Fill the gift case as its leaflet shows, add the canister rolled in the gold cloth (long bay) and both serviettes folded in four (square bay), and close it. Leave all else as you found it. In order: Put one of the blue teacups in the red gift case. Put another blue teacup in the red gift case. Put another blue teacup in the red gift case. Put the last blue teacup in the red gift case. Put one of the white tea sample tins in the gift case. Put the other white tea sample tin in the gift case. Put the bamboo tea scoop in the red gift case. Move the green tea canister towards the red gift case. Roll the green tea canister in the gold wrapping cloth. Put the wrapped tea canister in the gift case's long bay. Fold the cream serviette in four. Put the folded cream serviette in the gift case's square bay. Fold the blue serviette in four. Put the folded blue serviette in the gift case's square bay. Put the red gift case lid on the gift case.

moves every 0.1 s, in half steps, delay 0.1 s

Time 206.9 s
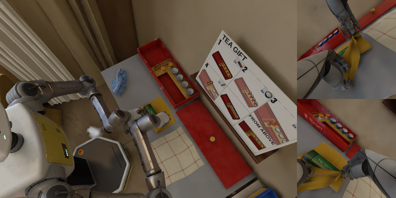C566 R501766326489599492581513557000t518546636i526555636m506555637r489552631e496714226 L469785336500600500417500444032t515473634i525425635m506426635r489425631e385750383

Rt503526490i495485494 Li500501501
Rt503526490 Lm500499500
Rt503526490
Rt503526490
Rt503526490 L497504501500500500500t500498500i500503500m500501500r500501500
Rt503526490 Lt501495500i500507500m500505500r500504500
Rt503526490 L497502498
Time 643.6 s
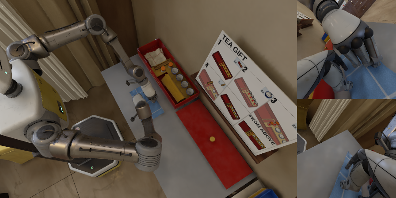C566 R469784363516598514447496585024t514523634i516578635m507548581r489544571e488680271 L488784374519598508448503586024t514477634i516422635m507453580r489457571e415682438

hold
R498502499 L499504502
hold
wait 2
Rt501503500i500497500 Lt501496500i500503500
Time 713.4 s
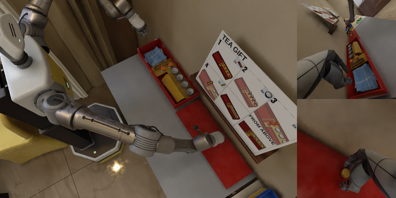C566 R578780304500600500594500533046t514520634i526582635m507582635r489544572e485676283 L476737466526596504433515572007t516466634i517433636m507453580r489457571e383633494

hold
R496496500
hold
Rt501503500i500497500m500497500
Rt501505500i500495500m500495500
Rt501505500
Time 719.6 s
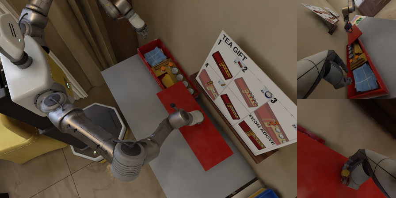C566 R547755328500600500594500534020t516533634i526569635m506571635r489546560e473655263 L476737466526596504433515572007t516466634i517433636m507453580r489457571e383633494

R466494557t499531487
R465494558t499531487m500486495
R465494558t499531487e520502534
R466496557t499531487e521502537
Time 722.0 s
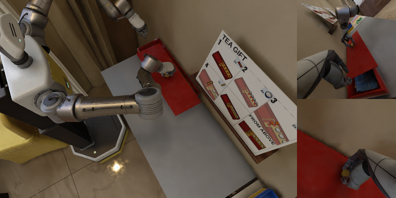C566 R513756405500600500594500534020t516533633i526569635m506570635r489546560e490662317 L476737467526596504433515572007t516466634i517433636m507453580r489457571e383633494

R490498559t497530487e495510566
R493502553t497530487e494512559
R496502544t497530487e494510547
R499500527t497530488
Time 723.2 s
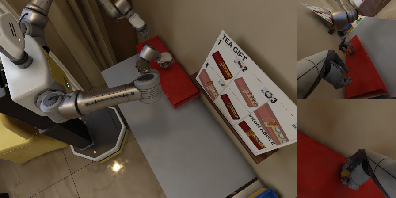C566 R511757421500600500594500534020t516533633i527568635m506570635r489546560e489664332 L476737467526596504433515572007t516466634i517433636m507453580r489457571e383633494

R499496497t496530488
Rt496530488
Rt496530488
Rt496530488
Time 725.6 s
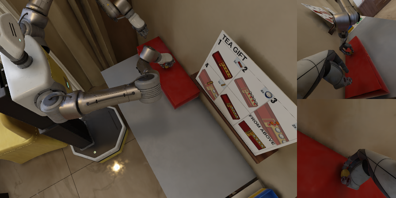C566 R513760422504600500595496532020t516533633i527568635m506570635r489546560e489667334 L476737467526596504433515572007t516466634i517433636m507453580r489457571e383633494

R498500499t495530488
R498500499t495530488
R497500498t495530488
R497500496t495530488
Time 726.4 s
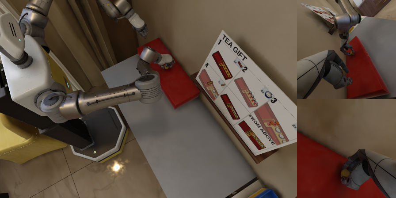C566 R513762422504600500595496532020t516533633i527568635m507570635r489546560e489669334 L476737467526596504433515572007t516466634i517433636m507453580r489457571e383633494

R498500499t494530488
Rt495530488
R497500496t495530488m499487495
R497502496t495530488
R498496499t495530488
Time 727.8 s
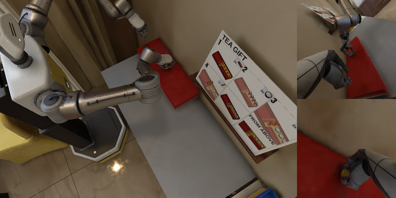C566 R513762422504600500595496532020t516533633i527568635m507570635r489546560e489669334 L476737467526596504433515572007t516466634i517433636m507453580r489457571e383633494

R498500499t495530488
Rt495530488
Rt495530488
Rt495530488
R498502499t495530488
Rt495530488
Rt495530488
Rt495530488i496482493
Rt495530488
Rt495530488
Rt495530488
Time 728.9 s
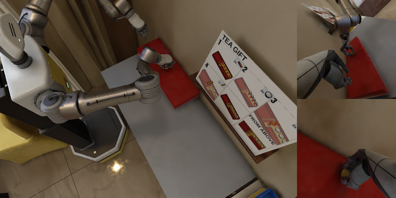C566 R513762422504600500595496532020t516533633i527568635m507570635r489546560e489670334 L476737467526596504433515572007t516466634i517433636m507453580r489457571e383633494

Rt495530488
Rt495530488
R498496499t495530488
Rt495530488
Rt495530488
Rt495530488
Rt495530488
R498496499t495530488
Rt495530488
Rt495530488
Rt495530488
Rt496518494i497489497m500492497
R497498496t499503499i499498499m500499499
Rt500499500i500501500m500501500
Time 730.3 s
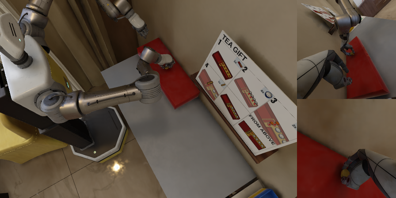C566 R513762422504600500595496532020t516533633i527568635m507570635r489546560e489669334 L476737467526596504433515572007t516466634i517433636m507453580r489457571e383633494

hold
R498498499i500501500m500501500
Rt500499500
Rt499496500i500504500m500504500
Rt499491500i500509500m500508500r500498504
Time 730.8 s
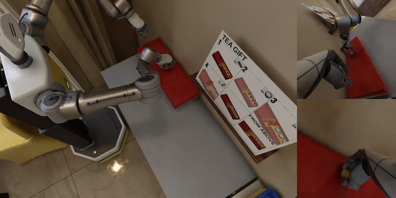C566 R513762422504600500595496532025t515531634i528570635m507573635r489546560e489669334 L476737467526596504433515572007t516466634i517433636m507453580r489457571e383633494

Rt498489500i499511500m500510500r500497507
Rt498489500i498511500m500511500r500498508
Rt498490500i498510500m500510500r500499506
Rm500506500r500500504
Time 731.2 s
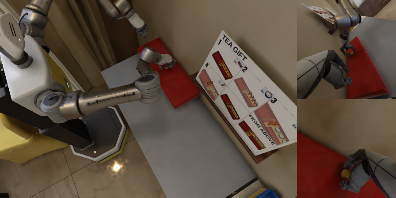C566 R513762422504600500595496532047t514520634i527582635m507584635r489544567e489669334 L476737467526596504433515572007t516466634i517433636m507453580r489457571e383633494

Rm500502500
hold
Rr500500501
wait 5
R499490497t500497500i500503500m500502500 Lt500502500i500498500
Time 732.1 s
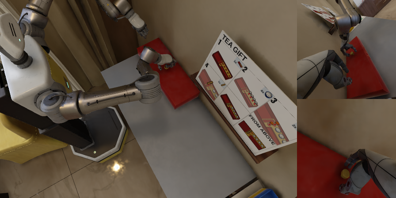C566 R513762422504600500595496532060t512513634i525588635m507589635r489544571e489669334 L476737467526596504433515572007t516466634i517433636m507453580r489457571e383633494

R497478496t499494500i500507500m500506500 Lt499505500i499494500
R497464496t499491500i500509500m500509500 Lt499509500i500491500
R496456495501500498500t498490500i500510500m500511500 Lt498510500i499489500
R492452489502498497500t498489500i500511500m500511500 Lt498511500i500489500
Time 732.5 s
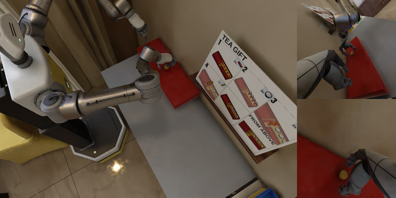C566 R513758422504600500595496532071t512507634i525595635m507595635r489544571e489667333 L476737467526596504433515572015t515471635i516427636m507453580r489457571e383633494

R486454481503496495500t498489500i500511500m500511500e501468478 Lt498511500i499489500
R480456470505496496500t498490499i500510499m500510500 Lt498511500i500489500
R475460463505496496500m500507500 Lt498511500i500489500
R474470460503494495500i500503500 Lt498511499i500490500
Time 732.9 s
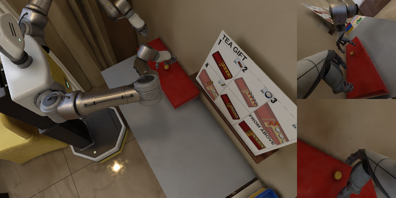C566 R510747417508600503594491534102t509492633i526610635m507610635r489544571e489659325 L476737467526596504433515572038t512487635i516411636m507453580r489457571e383633494

R473478462503494495500 Lt498511499i500490500
R473484462500496496500t500499500 Lt498511499i500490499
R471486458500496496500e499492469 Lt498511500i500489500
R469488457503496495500e499492465 Lt498511499i500490499
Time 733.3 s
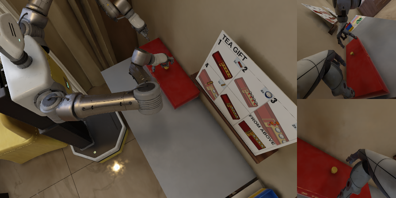C566 R505743410512599505592487537104t509490633i526612635m507612635r489544571e489658318 L476737467526596504433515572056t511499634i516399636m507453580r489457571e383633494

R469490457503496495500 Li501493499
R473494462
R481498473501498498500
R490498485 Lt500501500
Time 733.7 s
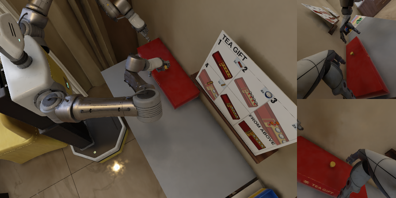C566 R499741402515599507590483539104t509490633i526612635m507612635r489544571e489656310 L476737467526596504433515572072t509509633i517389635m507453580r489457571e383633494

hold
hold
hold
hold
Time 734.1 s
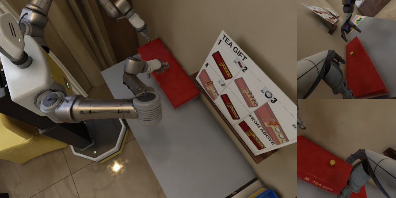C566 R498741400516598508590482539104t509490633i526612635m507612635r489544571e489657308 L476737467526596504433515572073t509510633i517388634m507453580r489457571e383633494

hold
L497500494
hold
hold
hold
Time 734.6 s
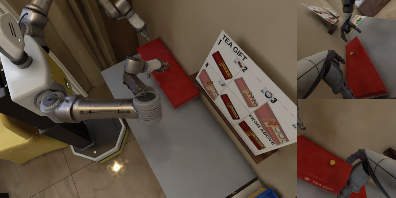C566 R498741400516598508590482539104t509490633i526612635m507612635r489544571e489657308 L476738466526596504433515572073t509510633i517388634m507453580r489457571e383634494

L497498496 B497497500
B490488500
B481476500
B473465500
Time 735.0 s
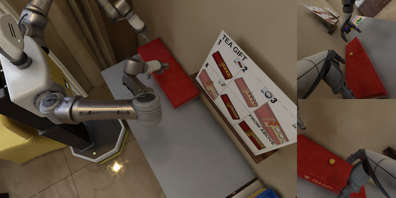C566 R497741395516598507590483540104t509490633i526612635m507612635r489544571e488657302 L475738461526596503433516572073t509510633i517388634m507453580r489457571e381634488

B468460500
B468460500
B472465500
B479474500
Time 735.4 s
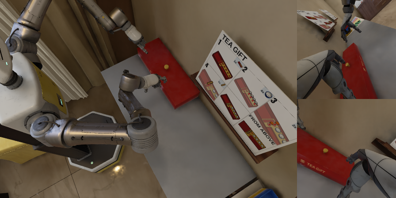C566 R494741373516598508590482539104t509490633i526612635m507612635r489544571e485657285 L472737440526596505433515572073t509510633i517388634m507453580r489457571e378634471

B489486500
hold
hold
hold
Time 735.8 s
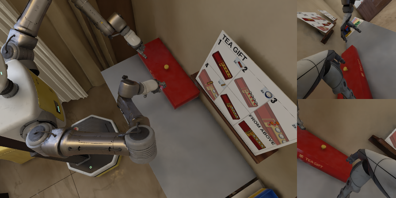C566 R493741368516598508590482539104t509490633i526612635m507612635r489544571e484657277 L471738434526596504432515572073t509510633i517388634m507453580r489457571e378634462

hold
hold
hold
hold
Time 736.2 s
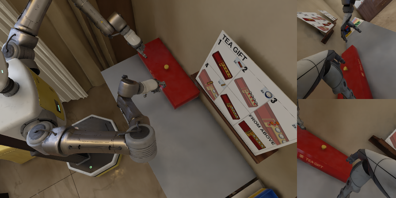C566 R493741368516598508590482539104t509490633i526612635m507612635r489544571e484657277 L471737434526596504433515572073t509510633i517388634m507453580r489457571e377634462

hold
hold
hold
hold
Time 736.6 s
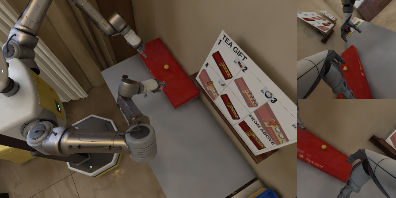C566 R493741368516598508590482539104t509490633i526612635m507612635r489544571e484657277 L471738435526596504433515572073t509510633i517388634m507453580r489457571e377634462

hold
hold
hold
hold
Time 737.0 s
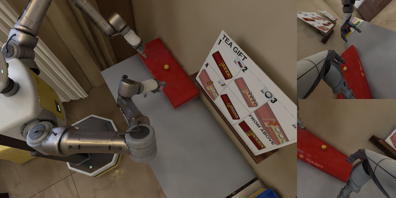C566 R493741368516598508590482539104t509490633i526612635m507612635r489544571e484657277 L471737434526596504433515572073t509510633i517388634m507453580r489457571e377634462

hold
hold
hold
hold
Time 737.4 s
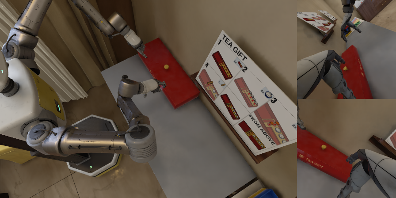C566 R493741368516598508590482539104t509490633i526612635m507612635r489544571e484657277 L471737434526596504433515572073t509510633i517388634m507453580r489457571e377634462

done
